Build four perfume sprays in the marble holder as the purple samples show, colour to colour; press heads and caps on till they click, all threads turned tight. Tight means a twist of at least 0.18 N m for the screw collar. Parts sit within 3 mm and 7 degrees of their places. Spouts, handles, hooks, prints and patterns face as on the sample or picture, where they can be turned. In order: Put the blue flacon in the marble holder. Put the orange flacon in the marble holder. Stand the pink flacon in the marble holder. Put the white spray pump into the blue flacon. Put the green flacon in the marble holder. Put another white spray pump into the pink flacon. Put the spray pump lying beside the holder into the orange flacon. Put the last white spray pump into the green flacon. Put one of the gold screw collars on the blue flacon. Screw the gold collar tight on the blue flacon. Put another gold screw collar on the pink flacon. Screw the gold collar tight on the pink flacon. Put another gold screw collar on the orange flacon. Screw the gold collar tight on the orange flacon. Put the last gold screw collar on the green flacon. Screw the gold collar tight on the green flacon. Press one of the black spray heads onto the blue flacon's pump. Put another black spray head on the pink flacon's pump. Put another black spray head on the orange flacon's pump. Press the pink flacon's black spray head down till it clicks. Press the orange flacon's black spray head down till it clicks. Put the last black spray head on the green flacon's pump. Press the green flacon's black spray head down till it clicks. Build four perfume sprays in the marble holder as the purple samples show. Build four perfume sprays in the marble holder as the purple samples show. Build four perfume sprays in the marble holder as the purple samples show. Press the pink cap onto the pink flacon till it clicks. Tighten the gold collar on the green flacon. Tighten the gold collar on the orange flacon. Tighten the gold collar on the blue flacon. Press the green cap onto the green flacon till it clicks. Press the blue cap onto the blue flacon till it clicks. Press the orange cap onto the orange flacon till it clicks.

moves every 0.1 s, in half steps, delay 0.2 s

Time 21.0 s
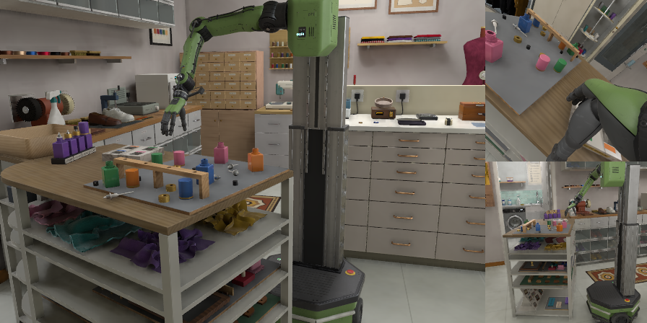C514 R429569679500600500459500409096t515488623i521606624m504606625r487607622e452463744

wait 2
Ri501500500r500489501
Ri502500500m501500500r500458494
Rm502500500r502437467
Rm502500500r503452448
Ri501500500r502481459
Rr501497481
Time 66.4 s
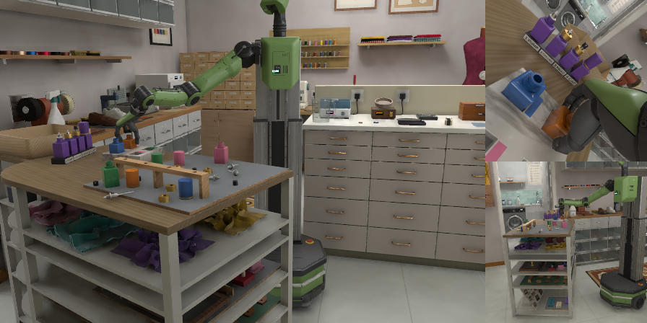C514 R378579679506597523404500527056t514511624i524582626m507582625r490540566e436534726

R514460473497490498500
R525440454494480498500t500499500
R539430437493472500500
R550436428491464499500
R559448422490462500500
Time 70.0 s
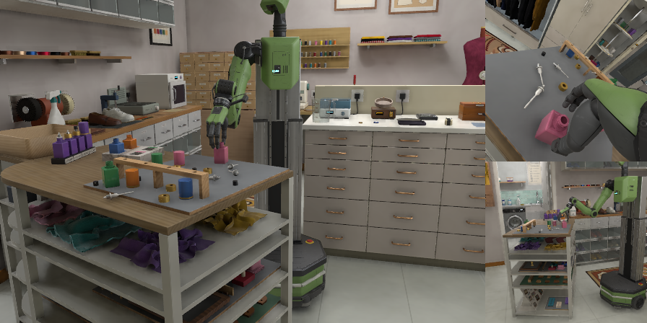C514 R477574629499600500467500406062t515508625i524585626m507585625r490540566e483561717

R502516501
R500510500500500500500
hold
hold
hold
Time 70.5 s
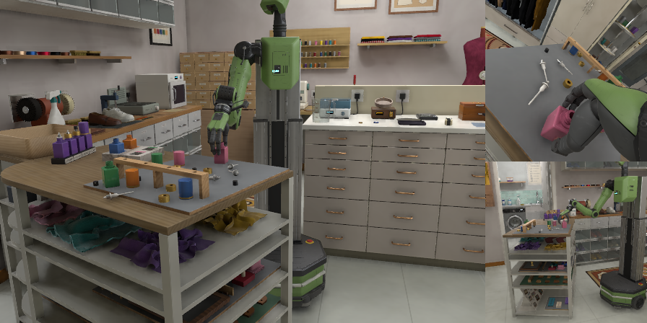C514 R477579629499600500467500406062t515508625i524585626m507585625r490540566e483562719

Rt500508500i500493500m500491500
Rt500512500i500490500m500488500
Rt500512500i500489500m500488500
Rt500510500m500494500
Rt500497500i500493500m500500499
Rt500503499i499497499m500496499
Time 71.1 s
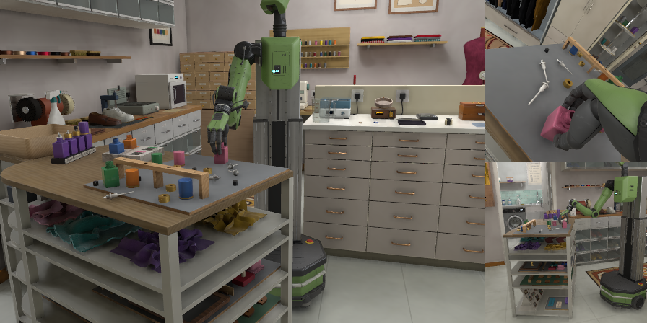C514 R477579629499600500467500406043t515518625i524575626m507575626r490540566e483562719

Rt500512498i499494499m499492498r500500497
Rt501521496i499492498m499490498
Rt502521495i499491498m500491497r500500497
Rt502522495i499489498m500489497r500500497
Rr500500497
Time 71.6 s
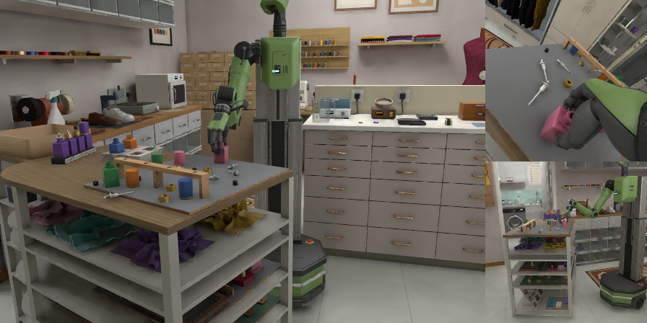C514 R477579629499600500467500406040t515518625i524572626m506573625r490540564e483562719

Rr500500497
Rt501521496r500501497
R500492500
R500476500
R501458498t501522495r500501498
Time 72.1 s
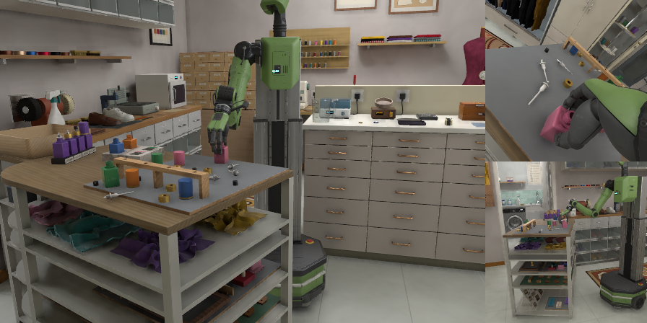C514 R477579629499600500467500406039t516518624i524572626m507573625r490540559e483562719

R500446500500502500500
R502452501
Rr500501499
R502494501
hold
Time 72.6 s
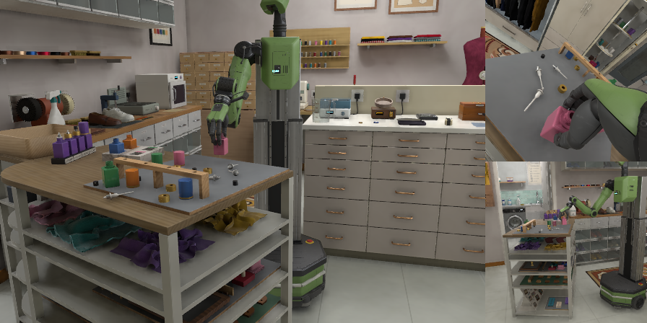C514 R477570629499600500466500406039t515518624i524572626m507573625r490542556e483560715

R500498500
B500500505
B500500519
B500500536
R504500498 B500500547
B500500543
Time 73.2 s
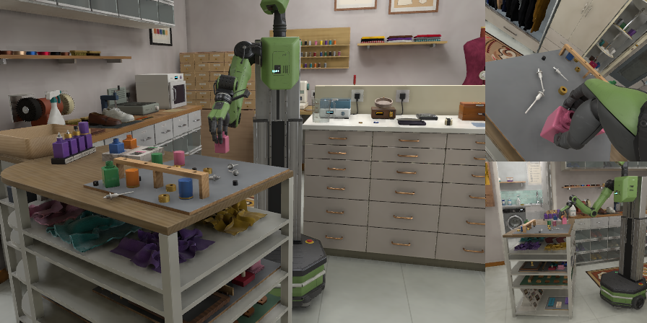C514 R480569628499600500468500405039t515518624i524572626m506573625r490543556e484559713

B500500526
hold
R495498504
hold
hold
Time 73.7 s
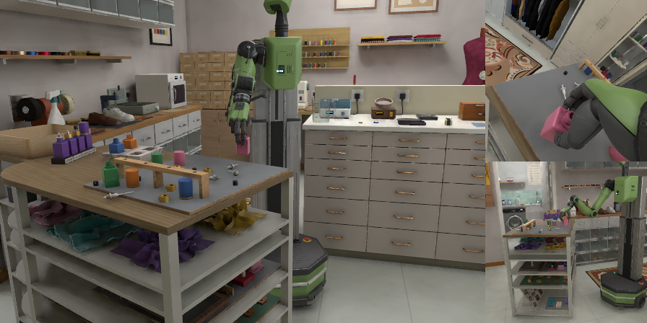C514 R498569622499600500479500402039t515518624i524572626m507573625r490543556e492559707

hold
hold
hold
R485496497500506500500
R467492492501514498500
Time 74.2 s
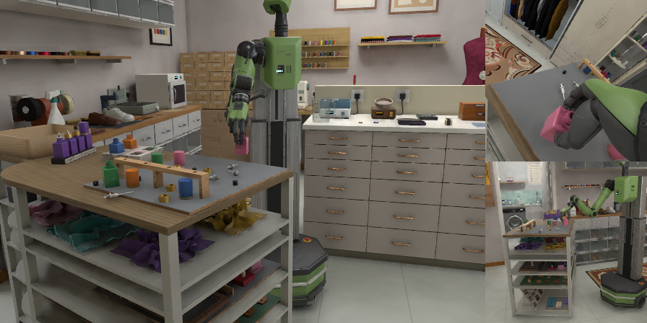C514 R497569622499600500478500402039t515518624i524572626m507573625r490543556e491559707

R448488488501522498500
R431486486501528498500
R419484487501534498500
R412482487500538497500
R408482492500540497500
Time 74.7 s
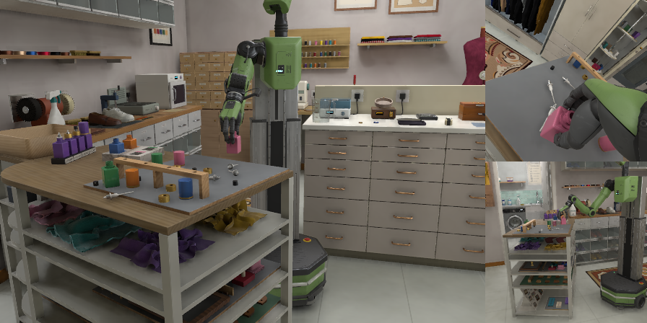C514 R488567620500600501465501406039t515518624i524572626m507573625r490543556e486556705

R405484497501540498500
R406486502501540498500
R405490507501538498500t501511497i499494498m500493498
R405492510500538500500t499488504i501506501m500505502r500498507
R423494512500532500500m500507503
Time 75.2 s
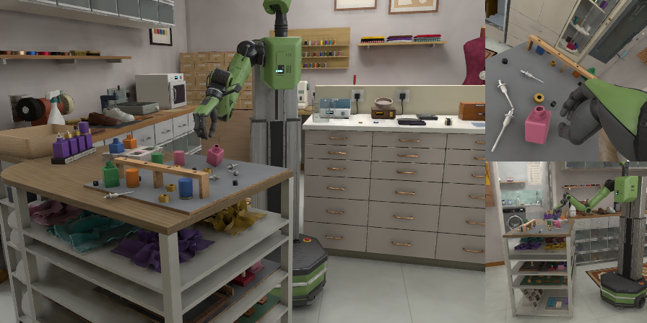C514 R465563618503600501435503424009t516538620i523562624m506563623r490543556e474549701

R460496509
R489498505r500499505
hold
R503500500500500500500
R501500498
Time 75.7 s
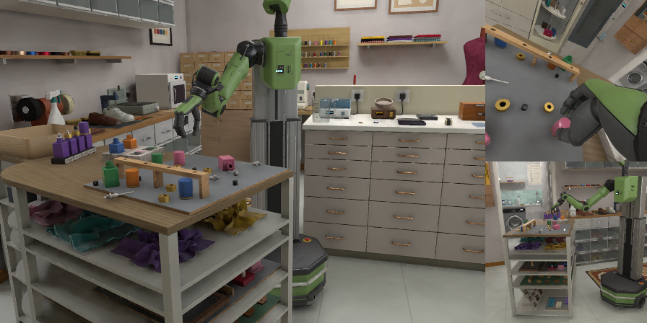C514 R450562620504600500421503439026t515527624i524568625m506568625r490540564e467545702

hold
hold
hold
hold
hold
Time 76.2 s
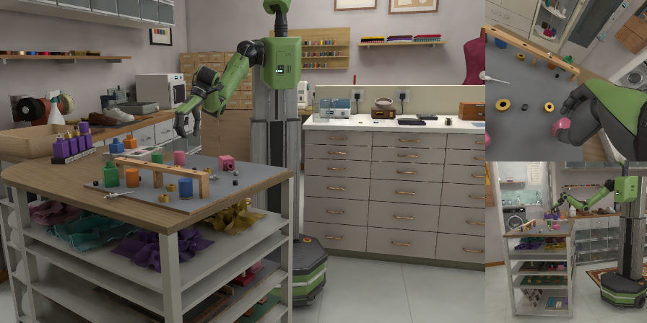C514 R450562619504600500421503439027t515526624i524568625m506568625r490540566e467545701

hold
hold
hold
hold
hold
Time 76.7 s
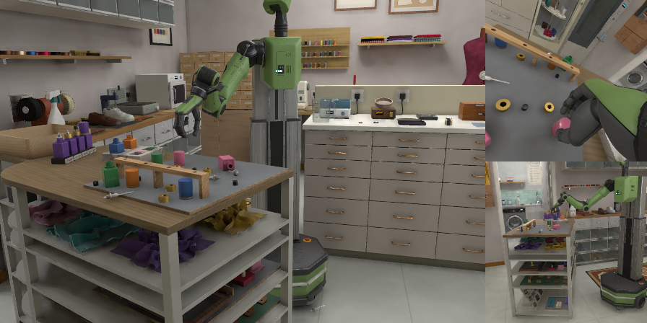C514 R450562619504600500421503439027t515526624i524568625m506568625r490540566e467545701

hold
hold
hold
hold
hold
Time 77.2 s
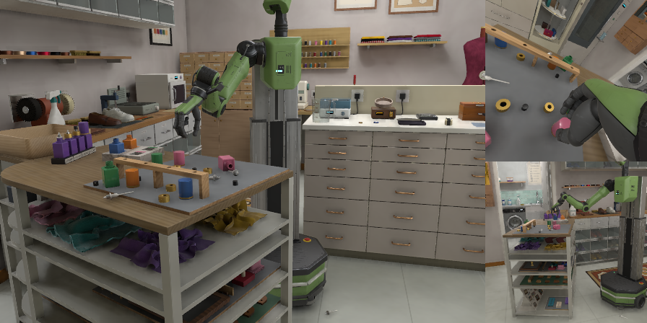C514 R451562619504600500421503439027t515526624i524568625m506568625r490540566e467545701

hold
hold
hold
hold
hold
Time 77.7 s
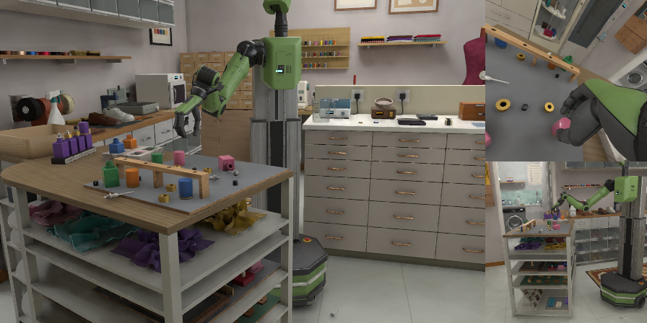C514 R451562619504600500421503439027t515526624i524568625m506568625r490540566e467545701

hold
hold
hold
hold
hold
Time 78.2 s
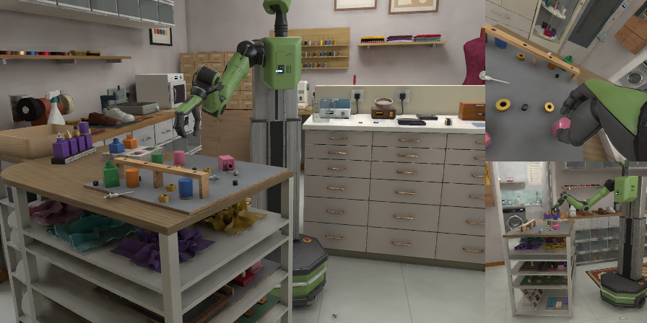C514 R451562619504600500421503439027t515526624i524568625m506568625r490540566e467545701

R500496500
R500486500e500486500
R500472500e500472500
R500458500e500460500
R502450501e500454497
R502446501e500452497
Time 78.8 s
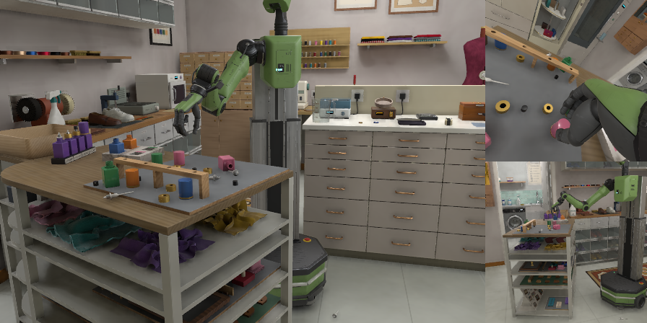C514 R450559619504600500421503439027t515526624i524568625m506568625r490540566e467542701

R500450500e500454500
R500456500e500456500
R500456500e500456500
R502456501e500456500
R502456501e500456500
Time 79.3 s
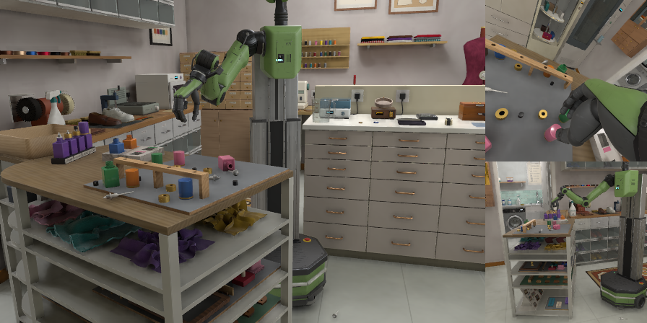C514 R450546619504600500421503439027t515526624i524568625m506568625r490540566e467530701

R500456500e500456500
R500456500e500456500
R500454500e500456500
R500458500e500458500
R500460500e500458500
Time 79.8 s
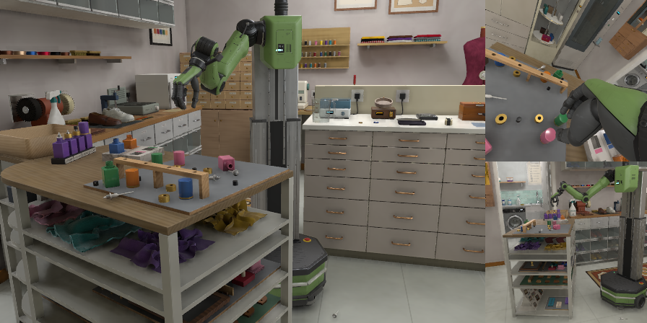C514 R450535619504600500421503439027t515526624i524568625m506568625r490540566e467519701

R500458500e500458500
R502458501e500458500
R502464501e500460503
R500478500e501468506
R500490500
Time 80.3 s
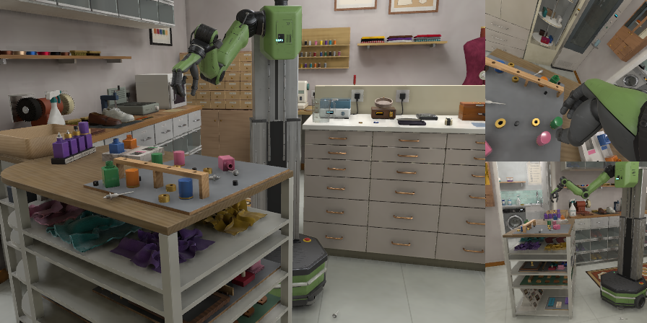C514 R450524619504600500421503439027t515526624i524568625m506568625r490540566e467508701

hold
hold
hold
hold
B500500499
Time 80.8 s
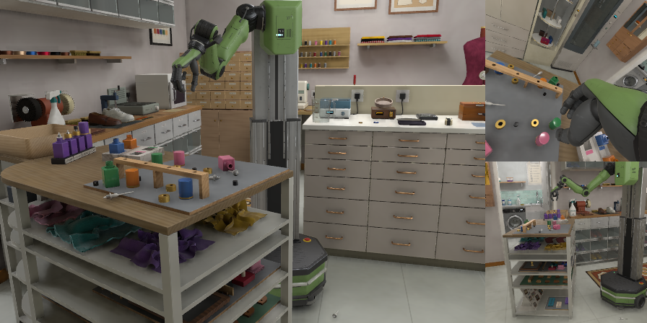C514 R450521620504600500421503439027t515526624i524568625m506568625r490540566e467504702

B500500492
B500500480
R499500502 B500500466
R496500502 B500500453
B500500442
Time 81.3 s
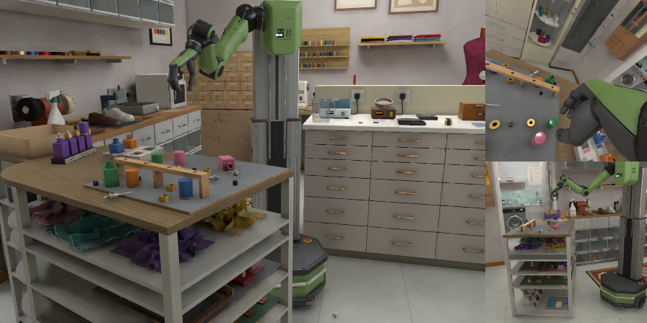C514 R445521623504600500419503442027t515526624i524568625m506568625r490540566e465504703

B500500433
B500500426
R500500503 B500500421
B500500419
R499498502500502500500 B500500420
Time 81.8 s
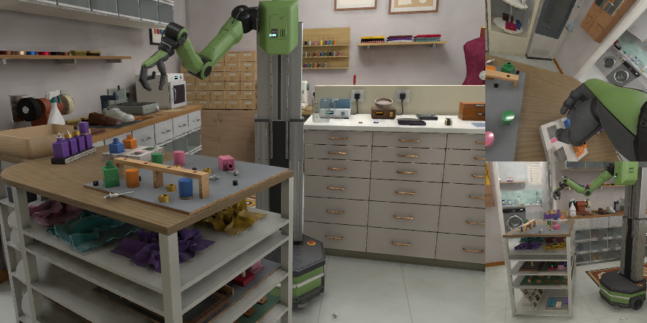C514 R412521649503600500408503462027t515526624i524568625m506568625r490540566e451504721

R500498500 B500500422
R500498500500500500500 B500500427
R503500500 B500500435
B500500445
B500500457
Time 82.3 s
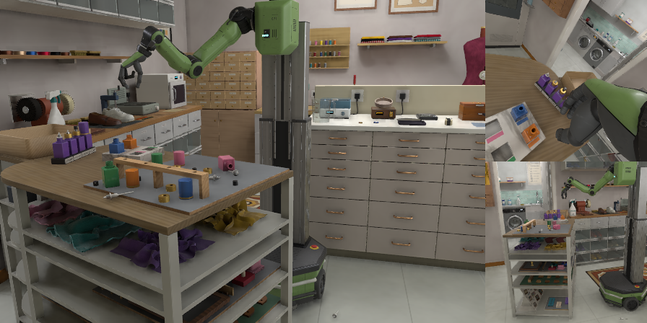C514 R382521689503600499401503489027t515526624i524568625m506568625r490540566e438504749

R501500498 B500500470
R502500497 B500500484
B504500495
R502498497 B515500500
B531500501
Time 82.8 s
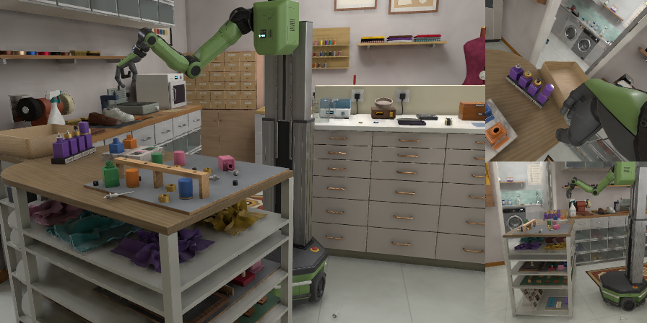C514 R373521709503600498400503500027t515526624i524568625m506568625r490540566e435504764

B546500500
B556500500
B558500499
B554500499
B545500500
